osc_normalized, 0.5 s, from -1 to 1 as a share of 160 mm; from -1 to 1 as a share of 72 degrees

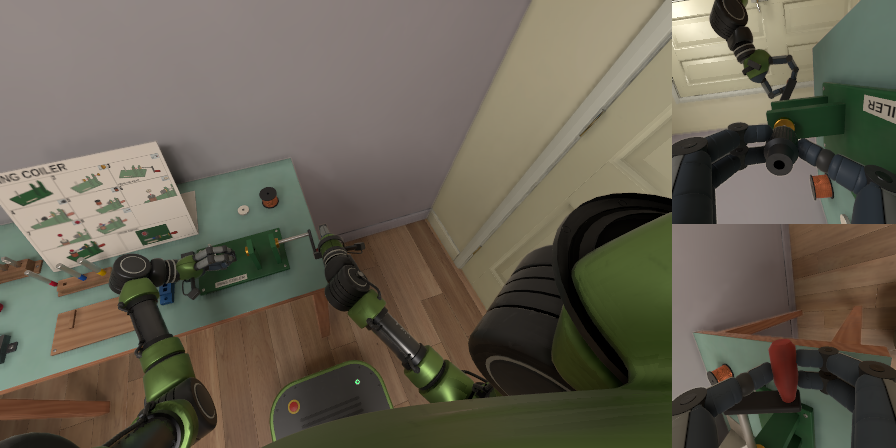R 475 -120 60, 55 -2 -83, -83 3 -55, 17, tips 0 -17 128, 12 18 130, -12 18 129. L 512 128 95, -1 -100 -1, 21 1 -98, 21, tips 0 19 128, 12 -19 131, -12 -19 130. Base. Camera 99 -22 792, 51 -17 -84, -32 -95 0

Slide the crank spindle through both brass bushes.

[0.003, 0.073, -0.001, -0.001, -0.003, 0.002, 0.96, 0.000, -0.006, 0.006, 0.000, 0.000, 0.000, 0.000, 0.000, 0.000, 0.000, 0.000, 0.000, 0.000, 0.000, 0.000, 0.90, 0.000, 0.007, 0.010, 0.000, 0.000, 0.000, 0.000, 0.000, 0.000, 0.000, 0.000, 0.000]
